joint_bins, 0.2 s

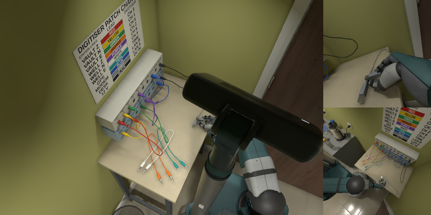R joints -39 68 121 -80 75, 452 359 860, 19 89 -41, 98 -21 0, 14, tips 16 26 124, 15 67 125, 6 44 77. Torso joints 713. Base. Camera -248 171 2004, 48 31 -82, 49 -87 -4

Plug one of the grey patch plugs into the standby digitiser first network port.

128 128 128 128 128 0 129 134 127 129 123 127 128 127 127 128 128 128 128
